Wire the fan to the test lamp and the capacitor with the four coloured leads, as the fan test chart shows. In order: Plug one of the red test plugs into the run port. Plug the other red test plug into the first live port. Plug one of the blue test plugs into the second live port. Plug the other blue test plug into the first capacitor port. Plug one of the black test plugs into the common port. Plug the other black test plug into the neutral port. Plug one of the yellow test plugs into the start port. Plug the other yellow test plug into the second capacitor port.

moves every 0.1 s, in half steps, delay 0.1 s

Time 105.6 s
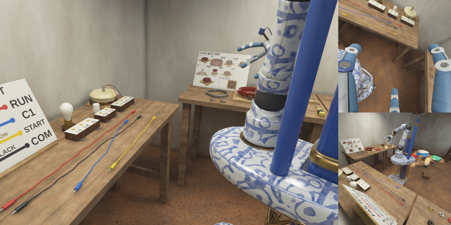C523 R585548498430564532546506588142t500418647i571541647m429541647e581484417

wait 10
R497502502t500506500i495497500m505497500
R494502501t500512500i490494500m510494500
Ri490494500m510494500
R498500501t500509499i491495499m509495499
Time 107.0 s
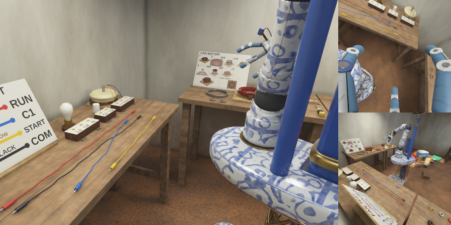C523 R584548499430564532546506588131t500427647i564537647m436537647e581484417

Rt500506500i491495500m509495500
Rt500506500i490495500m510495500
Rt500506500i490494500m510494500
Rt500507500i490494500m510494500
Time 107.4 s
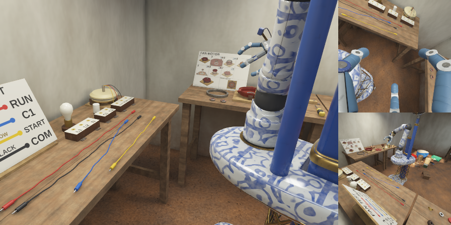C523 R584548499430564532546506588108t500435647i553531647m447531647e581484417

Rt500507500i490494500m510494500 B503501500
Rt500508500i490494500m510494500 B511502500
Rt500508500i490494496m510494496 B521504499
Rt500509500i490494492m510494492 B531507499
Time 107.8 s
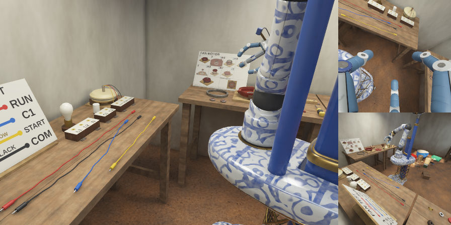C523 R582548500430564532546506588084t500444647i541524647m459524647e580484418

Rt500509500i490494488m510494488 B538508499
Rt500509498i490494489m510494489 B542509499
Rt500511493i490494493m510494493 B543509499
Rt500512489i490495497m510495497 B542509499
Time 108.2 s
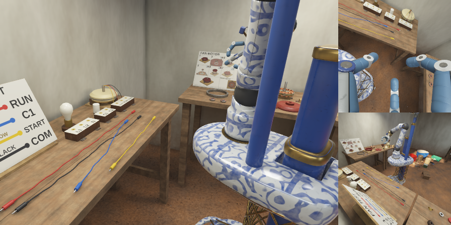C523 R567548510430564532547506588057t500455646i528516634m472516634e566484427

Rt500513488i491495499m509495499 B538508499
Rt500511492i495497500m505497500 B531507499
Rt500508496i495497500m505497500 B522505500
Rt500506499i497498500 B512503500
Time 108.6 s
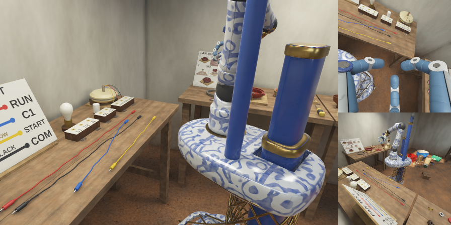C523 R554549519430564533547506588033t500471633i519511633m481511633e552484436

Rt500505500
Rt500505500
Rt500506500
Rt500505498i495497497m505497497
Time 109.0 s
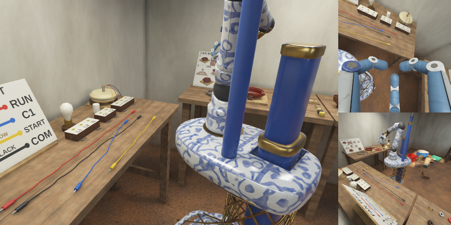C523 R552548520430564533547506588024t500477633i516509633m484509633e549484438

Rt500502500i501500500m499500500
Rt500501500i501500500m499500500
hold
Ri501501501
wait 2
R500502500
R500510500e500512500
